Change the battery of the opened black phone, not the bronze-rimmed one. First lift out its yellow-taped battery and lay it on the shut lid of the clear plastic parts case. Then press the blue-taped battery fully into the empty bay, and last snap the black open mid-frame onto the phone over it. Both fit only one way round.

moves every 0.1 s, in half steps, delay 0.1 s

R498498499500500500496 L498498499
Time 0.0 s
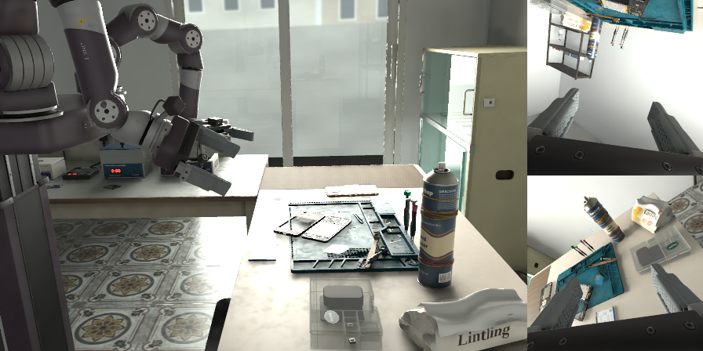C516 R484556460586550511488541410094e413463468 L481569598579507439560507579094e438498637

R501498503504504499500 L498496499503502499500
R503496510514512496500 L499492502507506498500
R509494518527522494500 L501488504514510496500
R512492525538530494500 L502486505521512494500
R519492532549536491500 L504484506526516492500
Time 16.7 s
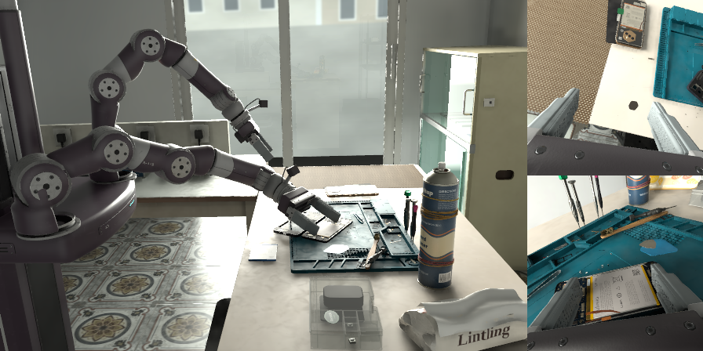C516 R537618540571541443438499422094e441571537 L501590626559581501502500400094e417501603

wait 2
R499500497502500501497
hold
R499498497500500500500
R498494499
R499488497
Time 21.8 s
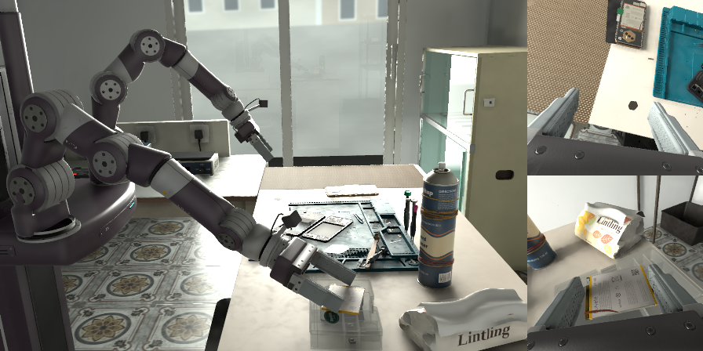C516 R533610443584541465462500408088e426553480 L501590626559581501502500400094e417501603

hold
R498502499
R498504499
R498506499
hold
hold
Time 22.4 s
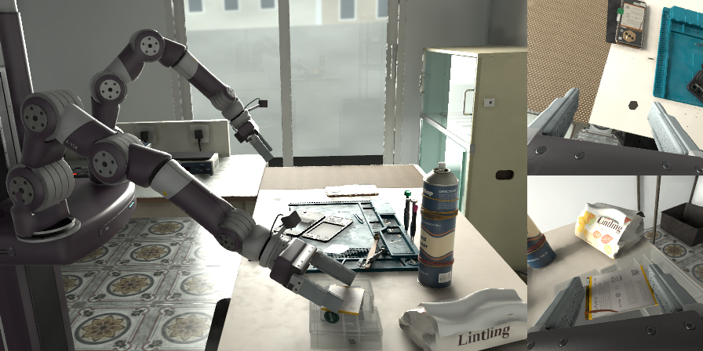C516 R533610443585540465462500408088e426553480 L501590626559581501502500400094e417501603

R498502499502498501510 L498502474
R498500499 L495504447500502500500
R496492501 L492506419501502498500
R491482501 L490508404501502498500
R484466499501500503500 L491510391501504498500
R475452492504500508500 L492512387
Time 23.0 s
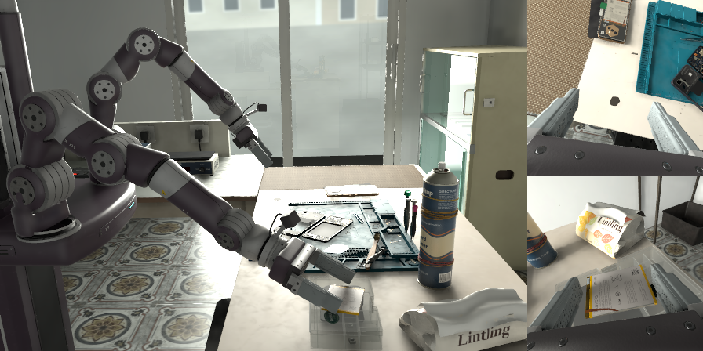C516 R532609443585541466463500407094e425552480 L500591611560580501501500400094e415500597

R453440482506500515500 L492512385499502497500
R435434474507502522500 L492512385499504497500
R426436469509502524500 L491514383499504497500
R428444469511500523500 L491514383499504497500
R439458475510500520500 L493514384
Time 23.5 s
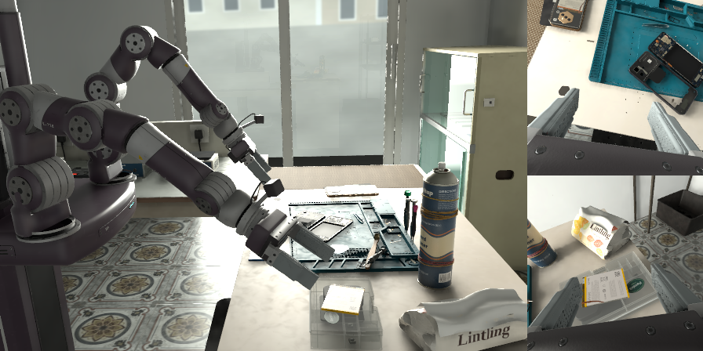C516 R520595438578553468462500407094e417533480 L499595582561579500499501400094e417499586

R451470481507500517500e489434490 L492514385499504497500
R472484488e496456492 L492518385e512506466
L493518384499504497500
R496500499 L493520384499504497500
L495522384499504497500
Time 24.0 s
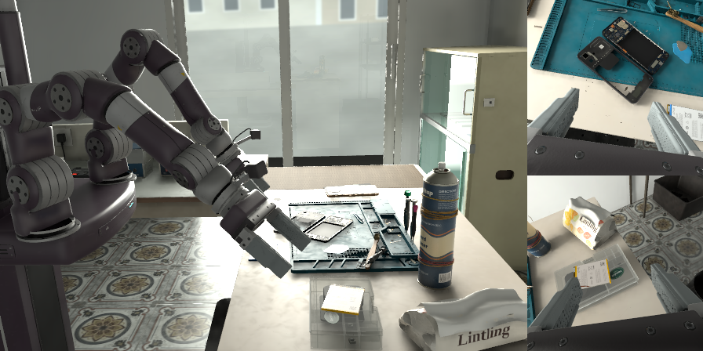C516 R511588434572563471462500407094e413521478 L497600552562578499497501400094e421502571

R497498501 L494524386
L494526388499504497500
L492530398
L494534411497504497500
L497532435
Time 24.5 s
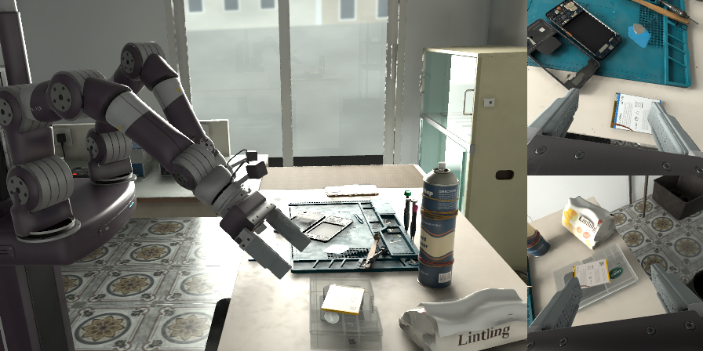C516 R510589434572563471462500407094e413520478 L496607523563577498495502400094e425511554

L497530459
L499518483
L499506496
hold
hold
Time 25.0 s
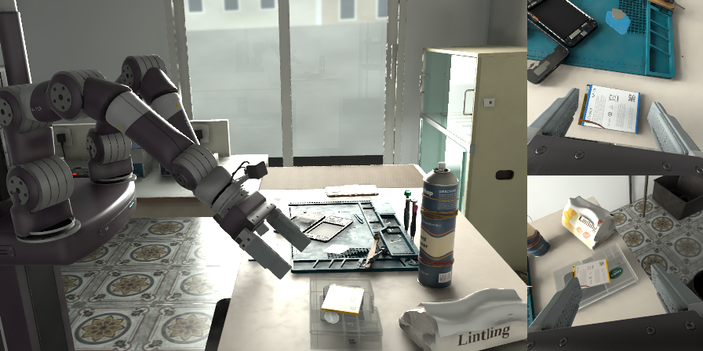C516 R510589434572563471462500407094e413520478 L496614513564577496494500400094e427517547

hold
hold
L501498504
hold
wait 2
L505512504
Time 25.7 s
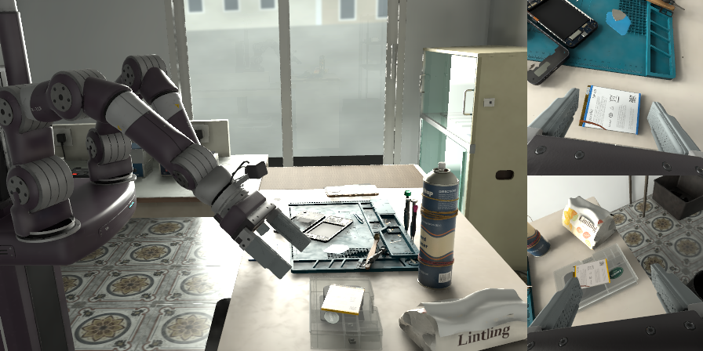C516 R510589434572563471462500407094e413520478 L496614514564577496493500400094e427517547

L511524506
L509526505
L503520503
hold
hold
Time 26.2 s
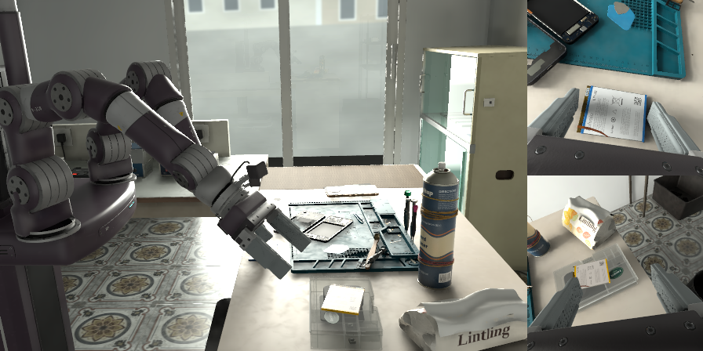C516 R510589434572563471462500407094e413520478 L498619514564577496493500400094e429521546

hold
hold
L499498502500500500490
hold
hold
hold
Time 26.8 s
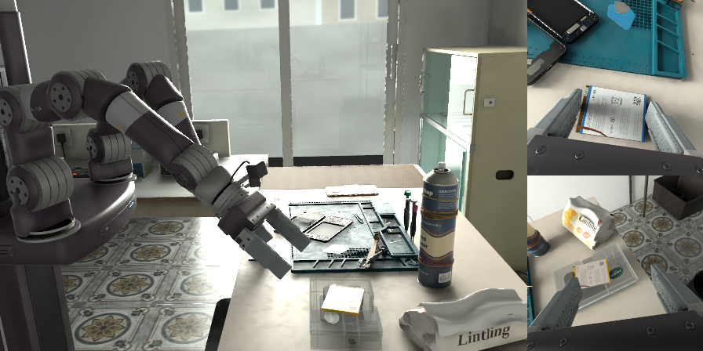C516 R510589434572563471462500407094e413520478 L498619514564577496493500400087e429521546

L501492503498502499500
L505480504
L517468512500506500500
L532462524500512500500
L549466536500520500500
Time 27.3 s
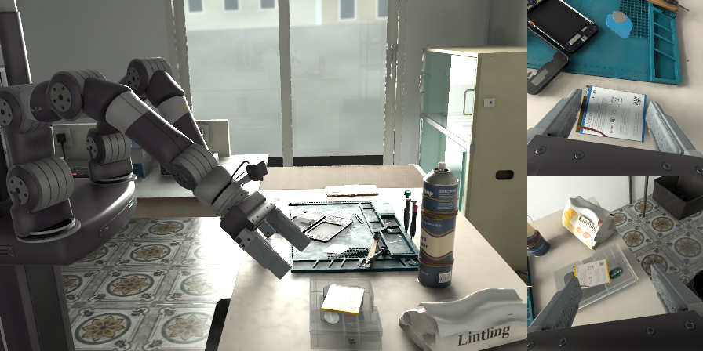C516 R510589434572563471462500407094e413520478 L501615516564577494490500401087e429519548

L565472545500526500500
L576478551500530500500
L581486553500530500500
L581492553500530500500
L581498553499532497500
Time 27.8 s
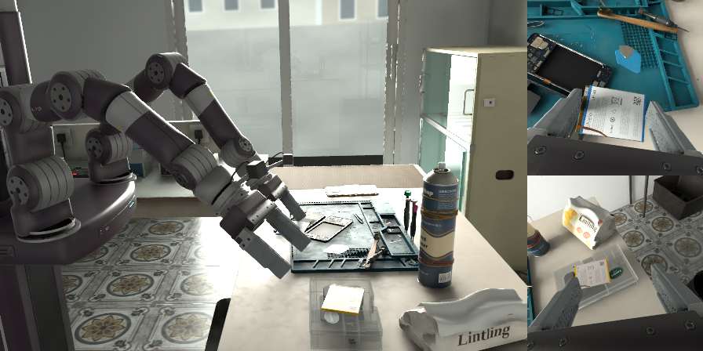C516 R510589434572563471462500407094e413521478 L519610528560577479466501406087e438517560

L576504549499530497500
L569508545500526500500
L554514535500520500500
L536520525501512498500
L519516513499506497500
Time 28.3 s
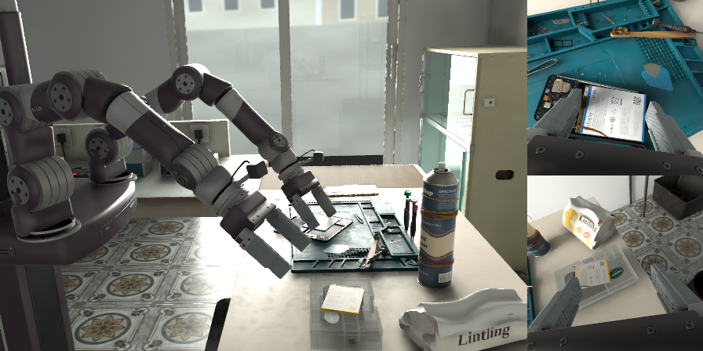C516 R510589434572563471462500407094e413521478 L535612539553578466446501416087e451525571

L506508506
hold
hold
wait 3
L496498499
hold
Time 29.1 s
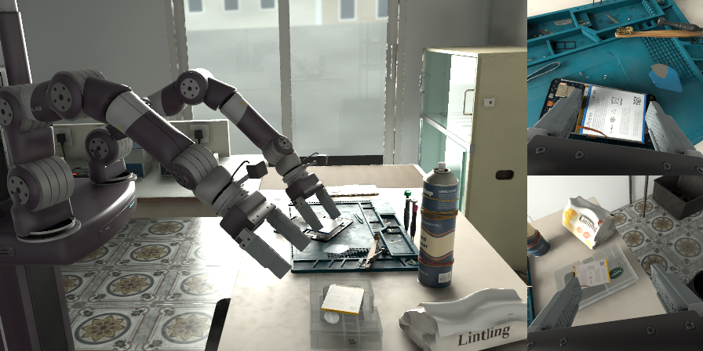C516 R510589434572563471462500407094e413520478 L538615541553577465444501417087e453528573

hold
hold
L499502504508502507500
L501504509517502512500
L503508510516500510500
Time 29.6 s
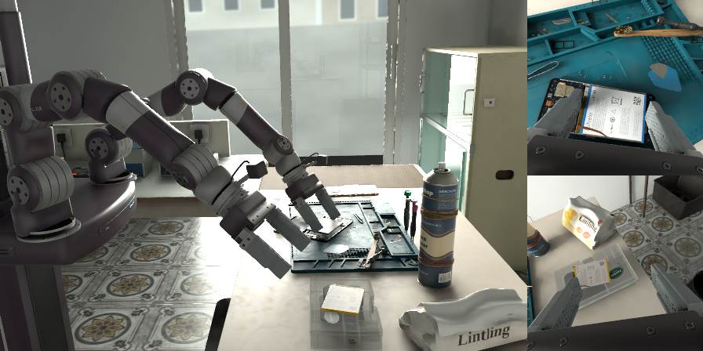C516 R510589434572563471462500407094e413520478 L537615540552578466443501418087e453528572

L500506506
L497504501
hold
hold
hold
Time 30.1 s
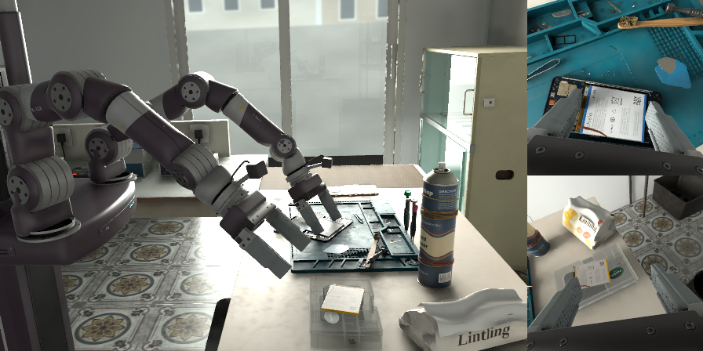C516 R510589434572563471462500407094e413520478 L538617541548583471443504418087e454530571

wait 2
L499498497
L499498496
L499500496496500499500
L498500499492500497500
L497502501491500497500
L497502501493500496500
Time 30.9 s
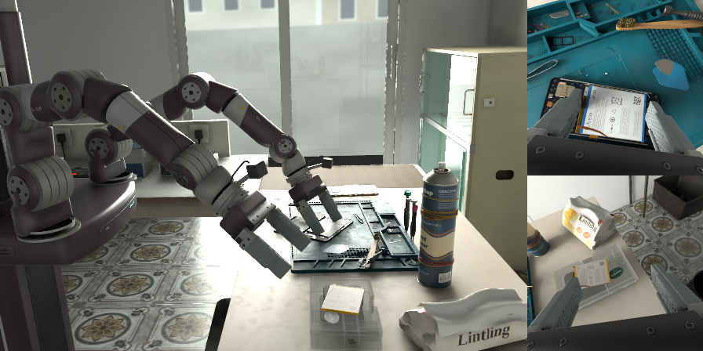C516 R510589434572563471462500407094e413520478 L538617540549582469443503418087e454530571

hold
hold
hold
L497502503500502500510
L497500503
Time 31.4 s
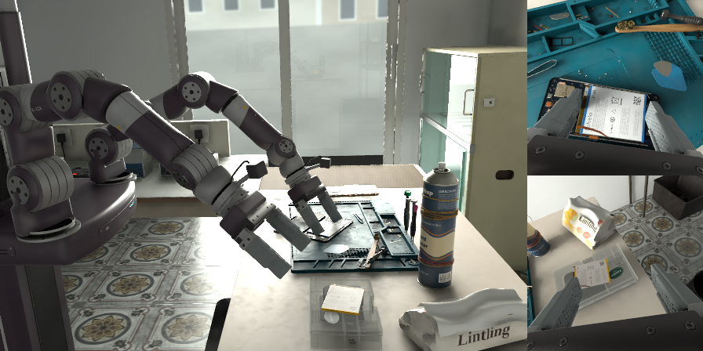C516 R510589434572563471462500407094e413520478 L538617540550580466443501418087e454530572

hold
hold
L497496501
L497490501
L499488502
